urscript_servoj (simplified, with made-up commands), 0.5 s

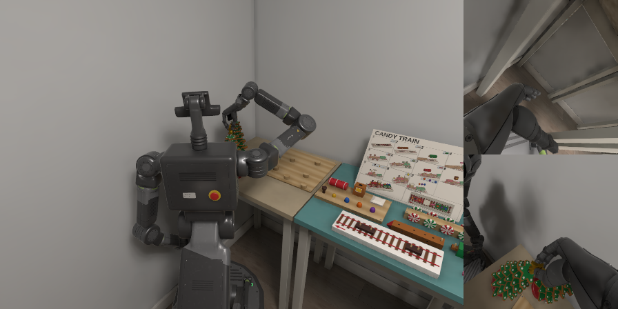R joints 105 45 -57 116 111 -85 8, 353 -96 1140, 0 0 -100, 33 94 0, 2, tips 15 40 124, 23 57 125, 6 56 125, -10 42 56, -22 41 51. L joints -12 13 -29 61 127 -39 -47, 180 0 494, -18 -96 -22, -94 10 33, 96, tips 15 12 123, 21 -106 124, 4 -106 125, -13 -107 122, -28 -104 102. Torso joints 241. Base. Camera -873 -219 1670, 87 9 -49, 7 -100 -6
right: servoj([1.8282, 0.7932, -0.9925, 2.0200, 1.9385, -1.4829, 0.1362])
right: rq_move(249)
right: set_thumb([0.015, 0.040, 0.124])
right: set_index([0.023, 0.057, 0.125])
right: set_middle([0.006, 0.056, 0.125])
right: set_ring([-0.010, 0.042, 0.056])
right: set_little([-0.022, 0.041, 0.051])
left: servoj([-0.2129, 0.2185, -0.5045, 1.0566, 2.2213, -0.6795, -0.8240])
left: rq_move(0)
left: set_thumb([0.015, 0.012, 0.123])
left: set_index([0.021, -0.106, 0.124])
left: set_middle([0.004, -0.106, 0.125])
left: set_ring([-0.013, -0.107, 0.122])
left: set_little([-0.028, -0.104, 0.102])
set_torso([0.241])
set_base([0.000, 0.000, 0.0000])

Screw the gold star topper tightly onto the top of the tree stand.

right: servoj([1.8266, 0.7892, -0.9938, 2.0161, 1.9361, -1.4812, 0.1373])
right: rq_move(255)
right: set_thumb([0.017, 0.066, 0.112])
right: set_index([0.021, 0.042, 0.119])
right: set_middle([0.005, 0.044, 0.118])
right: set_ring([-0.010, 0.043, 0.056])
right: set_little([-0.022, 0.042, 0.051])
set_base([0.000, 0.000, 0.0001])
